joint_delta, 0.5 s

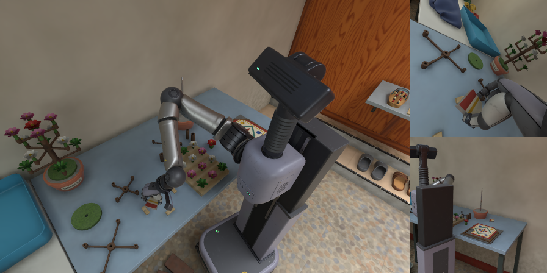R joints 128 49 43 135 -117 -81 124, 424 -171 97, 0 -1 -100, 77 -64 1, 24, tips 13 13 104, 12 62 105, 5 37 53, -8 36 47. Torso joints 726. Base. Camera 488 280 867, -39 -61 -69, -87 50 5

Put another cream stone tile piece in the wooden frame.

R501485514501518500504485t501515497i502485497m500500501r500500500 B500500500
